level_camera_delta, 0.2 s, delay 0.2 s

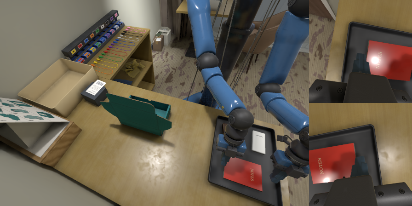R 245 662 153, -9 91 -40, -94 5 33, 0. L 421 663 87, -19 91 -36, -93 -5 37, 0. Base. Camera 1543, -6 81 58, 100 8 0

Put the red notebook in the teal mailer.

R496515498 L496515500500500500501 B500500500
